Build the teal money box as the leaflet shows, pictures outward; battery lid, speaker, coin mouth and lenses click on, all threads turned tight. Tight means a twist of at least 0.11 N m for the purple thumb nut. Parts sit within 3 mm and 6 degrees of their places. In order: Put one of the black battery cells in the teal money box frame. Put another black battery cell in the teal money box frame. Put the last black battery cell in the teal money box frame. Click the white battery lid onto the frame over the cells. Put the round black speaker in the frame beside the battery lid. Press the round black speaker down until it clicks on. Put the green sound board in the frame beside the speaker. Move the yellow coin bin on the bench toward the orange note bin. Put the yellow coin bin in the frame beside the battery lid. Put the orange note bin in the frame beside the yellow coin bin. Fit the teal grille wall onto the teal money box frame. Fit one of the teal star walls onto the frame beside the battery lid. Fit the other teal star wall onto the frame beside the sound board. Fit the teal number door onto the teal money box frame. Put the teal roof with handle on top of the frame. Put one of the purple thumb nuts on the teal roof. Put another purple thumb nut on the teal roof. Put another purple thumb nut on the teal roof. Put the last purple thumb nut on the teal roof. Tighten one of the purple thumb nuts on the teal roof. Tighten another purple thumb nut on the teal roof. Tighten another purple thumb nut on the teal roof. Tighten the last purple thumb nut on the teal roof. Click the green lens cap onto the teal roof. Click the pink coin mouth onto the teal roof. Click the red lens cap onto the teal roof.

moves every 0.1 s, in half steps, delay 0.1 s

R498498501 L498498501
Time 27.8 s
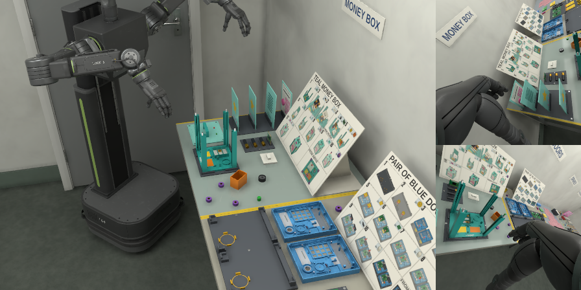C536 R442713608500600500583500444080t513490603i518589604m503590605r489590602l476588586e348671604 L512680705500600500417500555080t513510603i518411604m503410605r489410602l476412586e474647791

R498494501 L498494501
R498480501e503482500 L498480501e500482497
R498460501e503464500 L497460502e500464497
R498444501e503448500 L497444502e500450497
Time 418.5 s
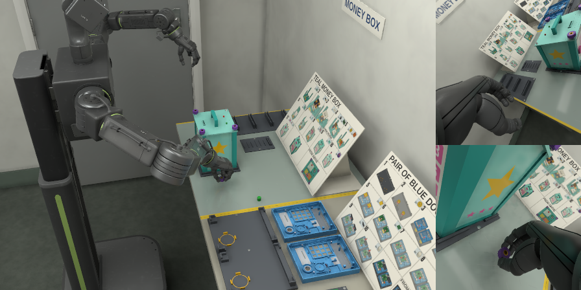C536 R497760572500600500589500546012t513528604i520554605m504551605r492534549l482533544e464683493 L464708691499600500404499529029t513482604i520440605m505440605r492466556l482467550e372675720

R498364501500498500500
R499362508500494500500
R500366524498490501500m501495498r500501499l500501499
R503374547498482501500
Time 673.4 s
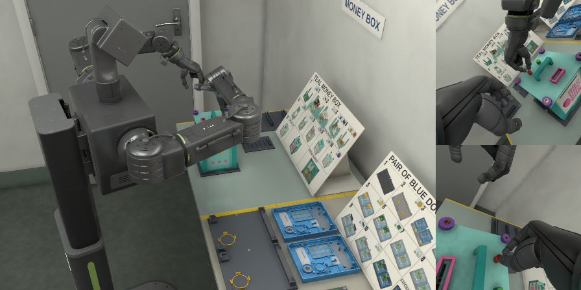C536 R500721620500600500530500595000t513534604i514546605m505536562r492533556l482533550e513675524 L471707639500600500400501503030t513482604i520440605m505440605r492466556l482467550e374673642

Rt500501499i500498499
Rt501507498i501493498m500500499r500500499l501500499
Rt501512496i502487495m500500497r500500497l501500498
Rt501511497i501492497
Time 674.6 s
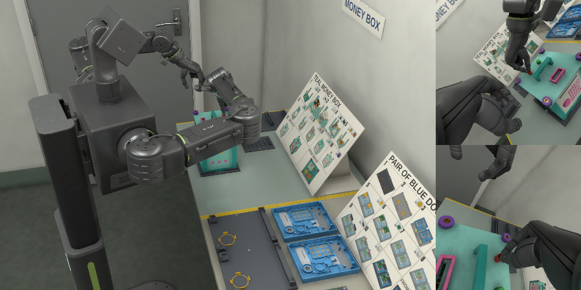C536 R500723620500600501530500595000t512536605i514544605m505537560r492534554l482533549e513676524 L471707639500600500400500503030t513482604i520440605m505440605r492466556l482467550e374673642

R500524497t501506498
R500532497t502510496i502489496m500500498r500501498l500501498
R502532499t502513495i502485494m500500497r500500498l501501498
Ri503485494r500500498
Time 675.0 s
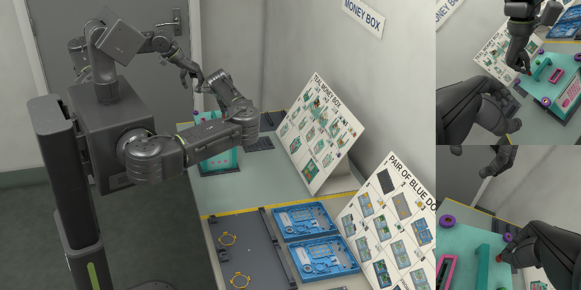C536 R500724620500600501530499595000t512538604i516544606m505537558r492535551l482534546e513677524 L470706639501600500400501503030t513482604i520440605m505440605r492466556l482467550e374673643

Rt502513496i500484493m500500497r500500498l500501498
Rt503512497i497488495r500500498
R510530500i500486494m500500498r500500498l500500498
hold
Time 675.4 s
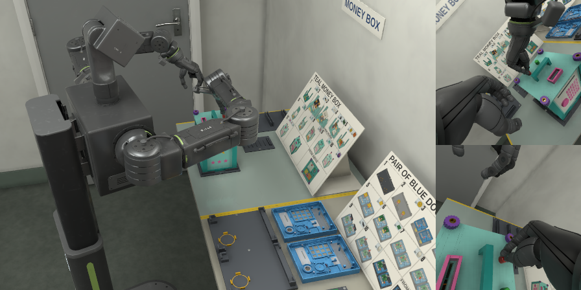C536 R499724620500600501530499595000t504540603i514542605m505538555r492535549l482535544e512677525 L470706639501600500400501503030t513482604i520440605m505440605r492466556l482467550e374673643

Rt509501501i501497499m500500498r500501499l500500499
Rt506497501i499505502m500499501r500500502l500499502
Rm500499504r500500504l500499504
Rt506503499i500497499r500499505
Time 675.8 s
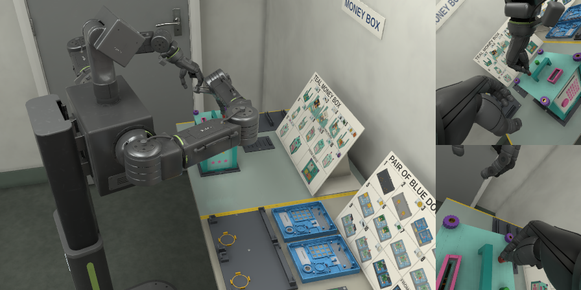C536 R499724620500600501530499595000t507540603i515540605m505537556r492535550l482534545e513677525 L470706639501600500400501503030t513482604i520440605m505440605r492466556l482467550e374673643

R510522500t505497501i499502500m500499504l501499503
R510510500m500500503r500500503l501500502
R510500500m500500503r500500502l500500502
R509492499i500504501
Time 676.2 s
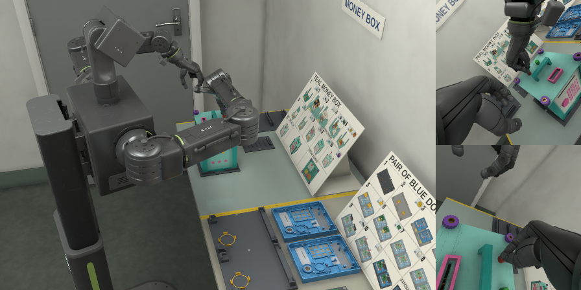C536 R499724620500600500530500595000t507538603i515538604m505537561r492534554l482533549e513677525 L471707639501600500400501503030t513482604i520440605m505440605r492466556l482467550e374673643

R505490497t505496501i500507502l500500501
Rt505490501i500513503r500500501
Rt505485501i499518502m500500501
Rt504485501i499519502
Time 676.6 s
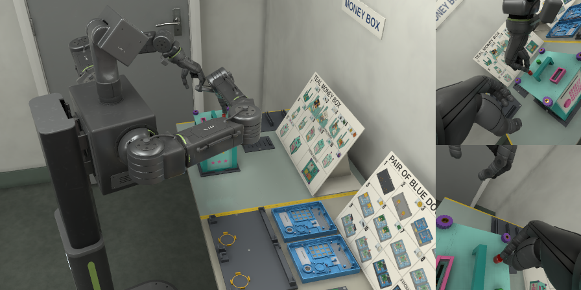C536 R500723620500600500530500595000t510531604i515546606m505537562r492534555l482533550e513677524 L471707639500600500400500503030t513482604i520440605m505440605r492466556l482467550e374673643

Ri499511499
Rt501496500i499505499
hold
hold
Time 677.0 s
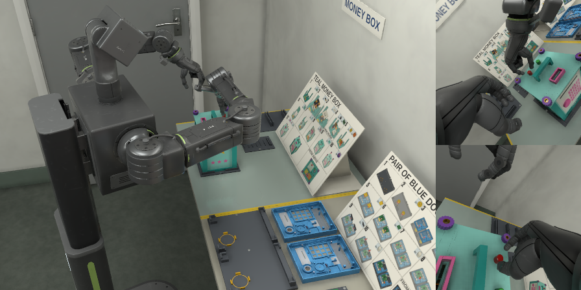C536 R500723620500600500530500595012t512522604i514556605m505537563r492534555l482533550e513676524 L471707639500600500400500503030t513482604i520440605m505440605r492466556l482467550e374673642

R499504496t501500500i499500500e497496507
R499512496
R500518497
R500520497
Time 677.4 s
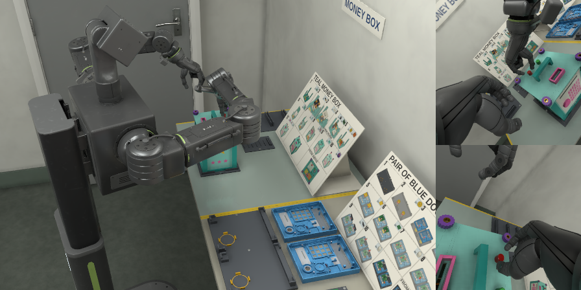C536 R500724620500600500530500595012t512522604i513556605m505537563r492534555l482533550e513676524 L471707639501600500400501503030t513482604i520440605m505440605r492466556l482467550e374673642

R499516498
R498508497
hold
hold
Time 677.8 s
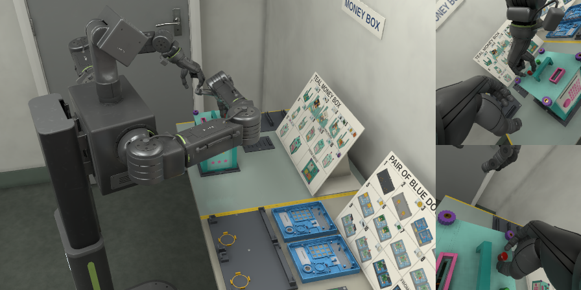C536 R500726620500600500530500595012t513522604i513556605m505537563r492534555l482533550e513678524 L471707639501600500400501503030t513482604i520440605m505440605r492466556l482467550e374673642

hold
Rt500503500i500496500
Rt500504500i500495500
Rt500504500i500495500
Rt500504500i500494500
Rt500503500i500495500
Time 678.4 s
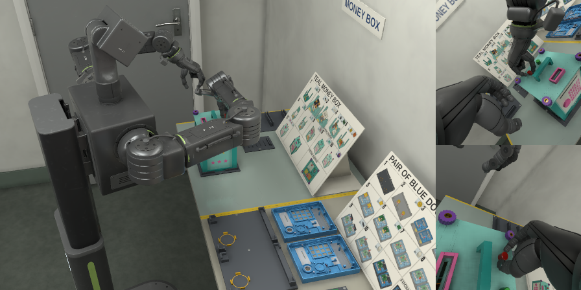C536 R500726620500600500530500595006t513525604i513552606m505537563r492534555l482533550e513678524 L471707639500600500400500503030t513482604i520440605m505440605r492466556l482467550e374673642

Rt500499500i501494500
Rt500502500i500497499
Rt500507498i501493497m500500499r500500499
Rt501512496i502489495m500500497r500500497l500500498
Rt501513496i502488495
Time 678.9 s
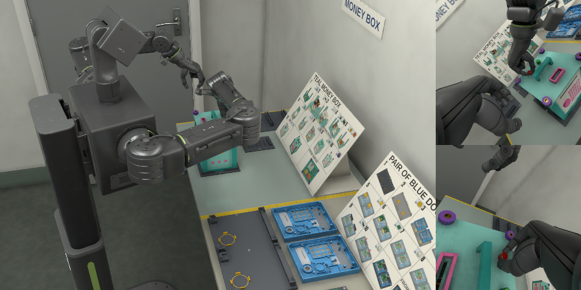C536 R500726620500600500530500595004t513526604i513548605m505537562r492534555l482533550e513678524 L471707639500600500400500503030t513482604i520440605m505440605r492466556l482467550e374673642

Rm500500497l501500498
R498492497m500500497r500500498l501501498
R498488497r500500498
R499484498m500500497r500500498l500500498
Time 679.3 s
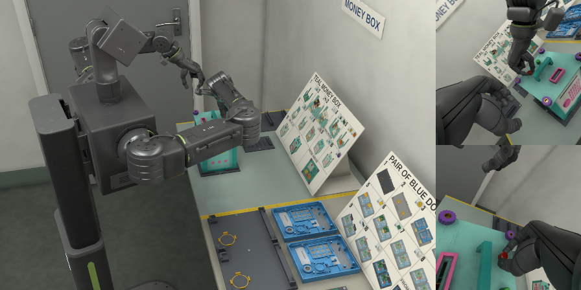C536 R500726620500600500530500595003t513527604i513548605m505537558r492534551l483534547e513677524 L471707639500600500400500503030t513482604i520440605m505440605r492466556l482467550e374673642

R500482497
Ri502489496m500500497r500500498l500500498
R499486496
Rt500506498m500500498r500500498l500501498
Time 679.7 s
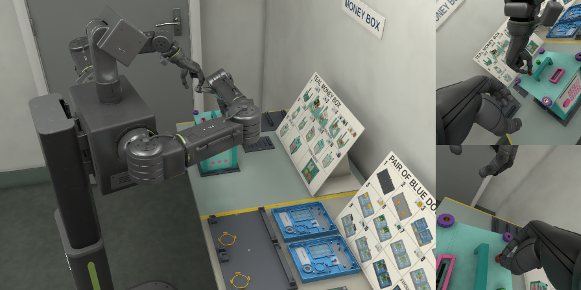C536 R500724620500600501530499595000t513533602i514542603m505537555r492534549l482534545e513676524 L471707639501600500400501503030t513482604i520440605m505440605r492466556l482467550e374673642

Rm500501498r499501498
Rt501505498i501494498
Rt500497502i499504502m500499508r500500507l500499506
Rt500499502i499502502r500499508
Rt500500502i500500502m500499508l500499506
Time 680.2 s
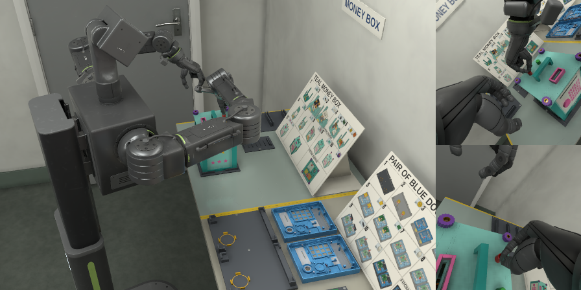C536 R500724620500600500530500595000t513532603i514543604m505537557r492534551l482534546e513676524 L471707639500600500400500503030t513482604i520440605m505440605r492466556l482467550e374673642

Rt500500501i500501501r500500502
R500492497t500493500i498513500 L499496498
R499480498t500491500i498518499 L498490501
R499472498i498515499 L498490501
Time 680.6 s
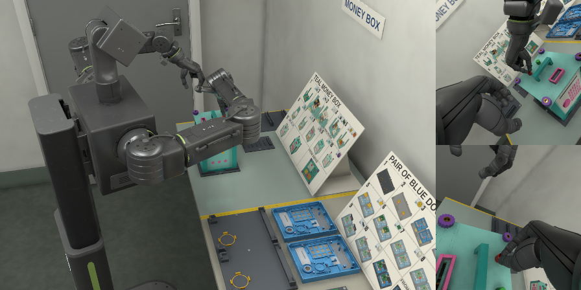C536 R500723620500600500530500595001t513529605i513548605m505536562r492534555l482533550e513676524 L471707639500600500400500503030t513482604i520440605m505440605r492466556l482467550e374673642

R498468497i500505500 L498492501
R505462489500498500500i500499501
R515452480500496500500
R539456458500490500500
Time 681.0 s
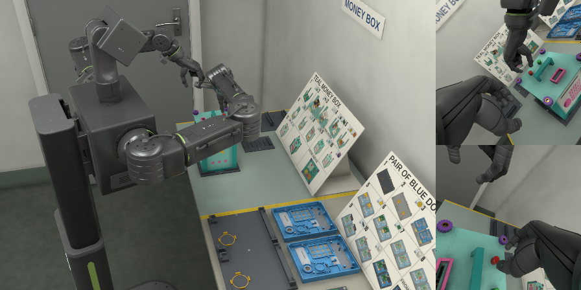C536 R501718620500600500530500595011t513523605i513558605m505536562r492534555l482533550e514673523 L471706640501600500400501503030t513482604i520440605m505440605r492466556l482467550e374673642

R563468434500484500500e542490431 L499498496
R581482414500478500500e551498408
R592488404500476500500e549506402
R592490401500474500500e542508403 Le501500502
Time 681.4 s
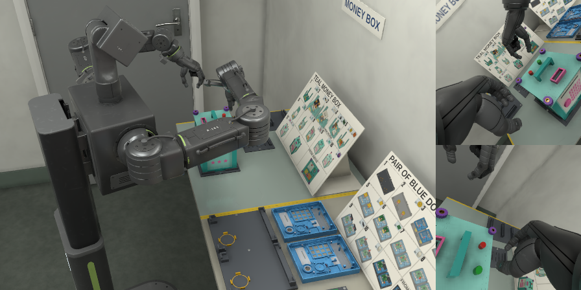C536 R511713609500600500521500598011t513523605i513557606m505536562r492534555l482533550e522672510 L471706640501600500400501503030t513482604i520440605m505440605r492466556l482467550e374673643

R592490401500476500500
R590492398498478501500
R585490394498482501500
R577490387498486501500t500494500i500505500
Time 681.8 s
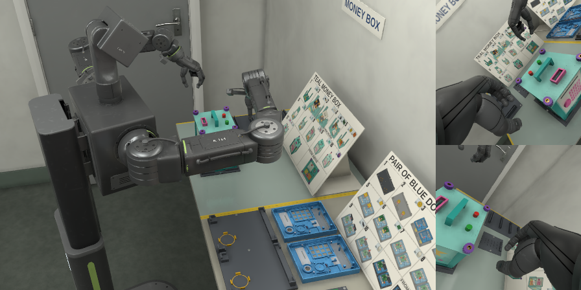C536 R527711593500600500507500600011t513523605i513557606m505536562r492534555l482533550e527674493 L471706640501600500400501503030t513482604i520440605m505440605r492466556l482467550e374673642

R568490381t500490500i500509500
R558490377500500500500e506500391
R548490374499506498500
R542490371499510498500
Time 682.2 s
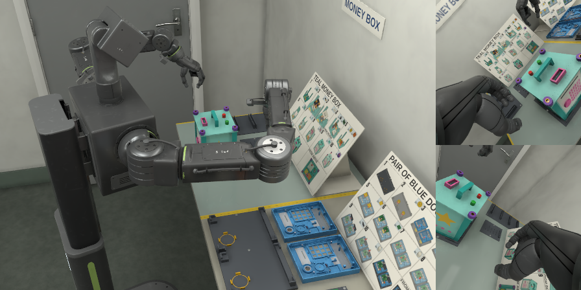C536 R538710574500600501504499600024t513514605i513565606m505536562r492534555l482533550e528675474 L471706640501600500400501503030t513482604i520440605m505440605r492466556l482467550e374674642

R533490369498514501500
R528492366498518501500
R523492365498522501500
R517492364498524501500e459492382
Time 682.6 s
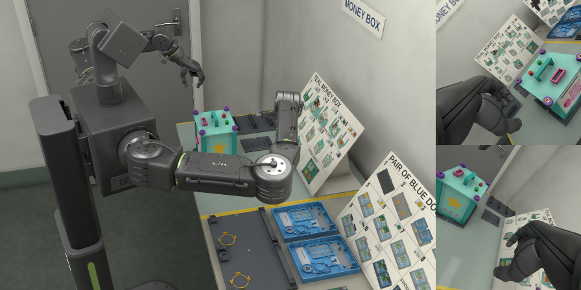C536 R544708552500600500512500599025t513513605i513566606m505536562r492534555l482533550e525675454 L471706640501600500400501503030t513482604i520440605m505440605r492466556l482467550e374674642

R513492364498526501500
R508492365498528501500
R505492365498530501500
R503492364498532501500
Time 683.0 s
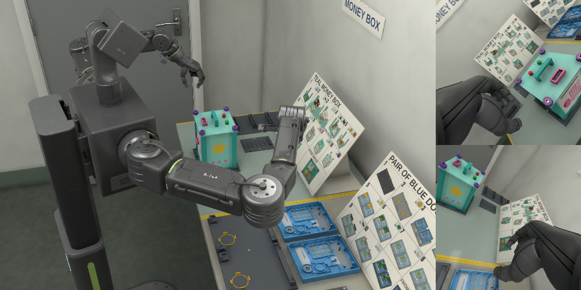C536 R546707530500600500526500596025t513513605i513566606m505536562r492534555l482533550e516674435 L471706640500600500400500503030t513482604i520440605m505440605r492466556l482467550e374674642

R500490364498534501500
R498490367500536500500
R494492373500534500500
R494494390498530501500
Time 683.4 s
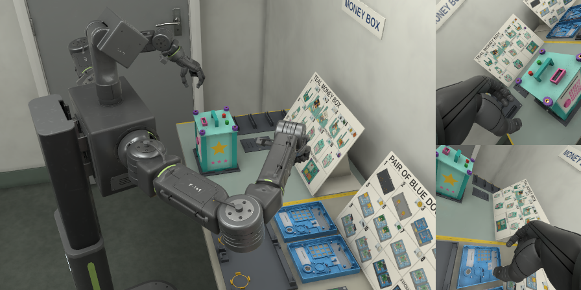C536 R547706507500600500544500590026t513513605i513566606m505536562r492534555l482533550e501673419 L471706640500600500400500503030t513482604i520440605m505440605r492466556l482467550e374674643

R494494411498524501500
R496496442498516501500
hold
hold
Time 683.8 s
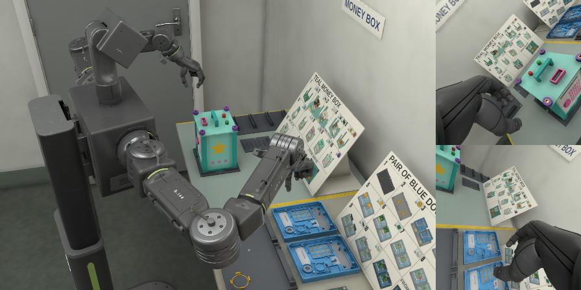C536 R546705493500600500556500583026t513513605i513566606m505536562r492534555l482533550e492673413 L471705640500600500400500503030t513482604i520440605m505440605r492466556l482467550e374674643

hold
hold
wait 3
R498500501 L499498498498500501500
hold
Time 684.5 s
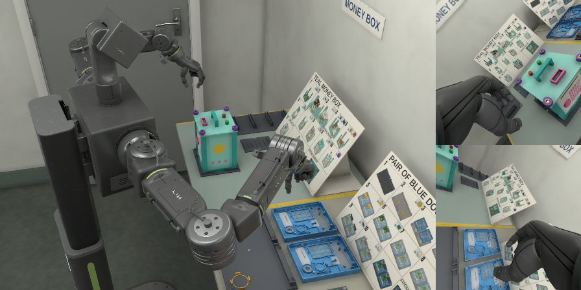C536 R546705493500600500556500583026t513513605i513566606m505536562r492534555l482533550e492673412 L471706640500600500400500503030t513482604i520440605m505440605r492466556l482467550e374674643

hold
hold
hold
L497500500
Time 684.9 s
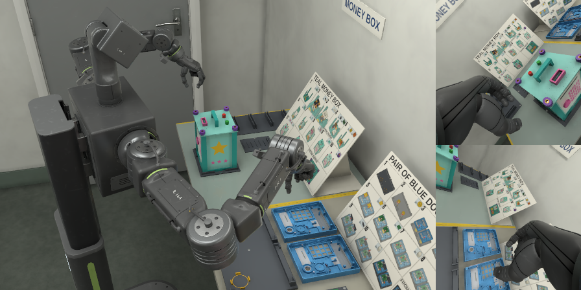C536 R546705493500600500556500583026t513513605i513566606m505536562r492534555l482533550e492673413 L471705640500600499400500503030t513482604i520440605m505440605r492466556l482467550e374673643

R497498500
hold
hold
hold
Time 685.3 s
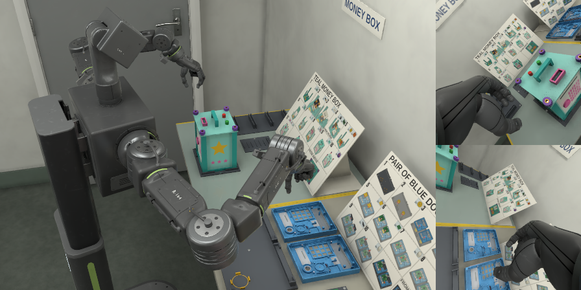C536 R546705493500600500556500583026t513513605i513566606m505536562r492534555l482533550e492673413 L471706640500600499400500503030t513482604i520440605m505440605r492466556l482467550e374673643

hold
hold
hold
hold
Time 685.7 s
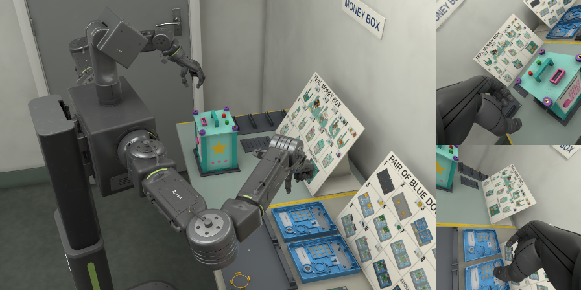C536 R546705493500600500556500583026t513513605i513566606m505536562r492534555l482533550e492673413 L471706640500600499400500503030t513482604i520440605m505440605r492466556l482467550e374673643

done
